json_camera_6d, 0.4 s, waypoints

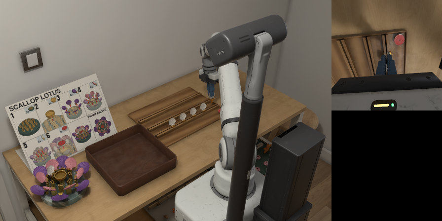R 223 -84 1991, 10 88 47, 61 32 -72, 3. Base. Camera 1205, 0 -81 -59
{"arm": {"position": [0.223, -0.084, 1.991], "rotation": [0.783, -0.363, 0.505, 0.614, 0.321, -0.722], "gripper": 0.003}, "base": [0.000, 0.000, 0.000]}

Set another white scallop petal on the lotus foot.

{"arm": {"position": [0.116, -0.057, 1.898], "rotation": [0.682, -0.424, 0.595, 0.723, 0.272, -0.635], "gripper": 0.000}, "base": [0.000, 0.000, 0.000]}
